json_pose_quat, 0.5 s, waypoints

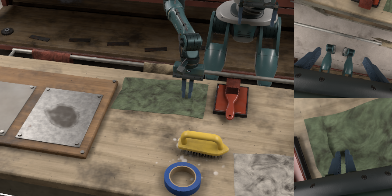R 677 -196 875, 23 -1 -97, 0 -100 1, 12. L 416 25 1058, 0 0 -100, 0 -100 0, 110. Camera 1872 -55 1902, -73 -18 -66, -22 98 -2
{"right": {"position": [0.677, -0.196, 0.875], "rotation": [0.004, 0.993, 0.000, 0.115], "gripper": 0.012}, "left": {"position": [0.416, 0.025, 1.058], "rotation": [0.000, 1.000, 0.001, 0.001], "gripper": 0.110}}

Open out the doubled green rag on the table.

{"right": {"position": [0.677, -0.207, 0.868], "rotation": [0.004, 0.993, 0.000, 0.114]}, "left": {"position": [0.416, 0.024, 1.057]}}
